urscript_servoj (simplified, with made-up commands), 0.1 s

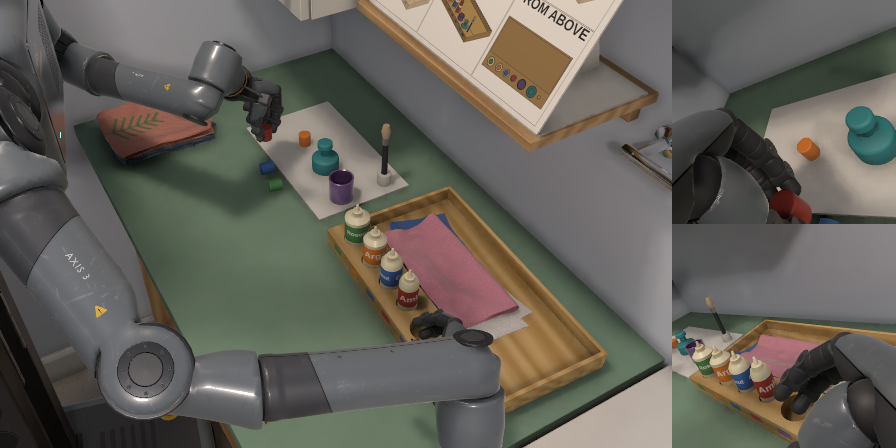R joints 23 53 -16 64 117 -81 -26, 527 -326 143, -42 67 -61, 85 52 0, 53, tips 17 12 124, 27 81 125, 6 81 125, -13 40 67. L joints -2 36 -37 122 -11 -97 89, 445 246 116, 0 1 -100, -68 -73 -1, 15, tips 17 -28 123, 25 -61 125, 6 -60 125, -14 -43 56. Torso joints 744. Camera 261 -930 991, 19 70 -69, 96 -27 -1
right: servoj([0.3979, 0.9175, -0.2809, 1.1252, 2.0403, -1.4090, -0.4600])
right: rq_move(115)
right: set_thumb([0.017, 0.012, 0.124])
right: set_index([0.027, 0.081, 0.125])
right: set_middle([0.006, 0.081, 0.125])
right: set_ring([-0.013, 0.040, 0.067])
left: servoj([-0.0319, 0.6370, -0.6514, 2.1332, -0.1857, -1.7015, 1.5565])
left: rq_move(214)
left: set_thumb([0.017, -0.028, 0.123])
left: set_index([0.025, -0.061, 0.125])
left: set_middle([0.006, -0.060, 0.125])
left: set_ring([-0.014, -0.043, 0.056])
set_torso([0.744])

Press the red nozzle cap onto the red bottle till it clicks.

right: servoj([0.3971, 0.9192, -0.2802, 1.1290, 2.0412, -1.4087, -0.4575])
right: set_ring([-0.013, 0.041, 0.066])
left: servoj([0.0337, 0.5994, -0.7279, 2.1427, -0.2003, -1.7371, 1.5239])
left: rq_move(254)
left: set_thumb([0.020, -0.053, 0.115])
left: set_index([0.024, -0.047, 0.120])
left: set_middle([0.006, -0.047, 0.119])
left: set_ring([-0.013, -0.042, 0.057])
set_torso([0.743])
